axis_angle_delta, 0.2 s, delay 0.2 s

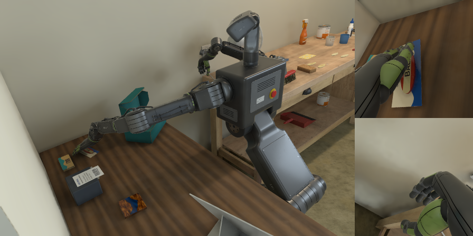R 520 -161 210, -1 -1 -100, 100 0 -1, 43, tips 15 18 124, 21 76 125, 4 75 125, -13 76 122, -28 78 109. L 504 656 -11, 5 -7 -100, -79 -62 0, 30, tips 55 -104 74, 26 -143 98, 4 -154 101, -18 -145 97, -40 -123 85. Base. Camera -678 869 778, 73 -48 -49, -59 -80 -10

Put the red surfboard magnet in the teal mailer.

right position: 0.0 0.0 0.0; rotation: 1.00 -0.09 -0.04 0.1; gripper: 4.3; thumb: 0.0 0.0 0.0; index: 0.0 0.0 0.0; middle: 0.0 0.0 0.0; ring: 0.0 0.0 0.0; little: 0.0 0.0 0.0
left position: -0.7 -2.3 -0.2; rotation: -0.03 0.04 -1.00 6.4; gripper: 2.8; thumb: 0.1 0.0 0.0; index: 0.0 -0.2 -0.3; middle: 0.1 0.2 0.2; ring: 0.0 -0.1 0.0; little: 0.0 0.0 0.0
base: 0.0 0.0 0.0
